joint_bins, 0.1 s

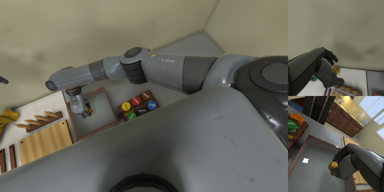R joints 66 -11 -82 45 105 -76 -102, 379 195 90, 0 1 -100, -95 32 0, 17, tips 16 29 123, 25 64 124, 6 59 124, -13 40 60. L joints 94 103 -98 116 -116 68 -97, 513 382 368, 2 1 -100, -74 -68 -2, 58, tips 17 -10 123, 27 -84 125, 6 -84 124, -13 -40 67. Torso joints 879. Base. Head -23 69. Camera 102 -21 748, 33 -14 -93, -39 -92 0

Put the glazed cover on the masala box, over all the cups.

131 135 130 141 128 127 135 0 128 128 128 128 128 128 128 128 128 128 128 128 128 128 128 128 128 128 128 153 128 128 128 128 128 128 128 128 128 128 128 128 128 128 128 128 128 128
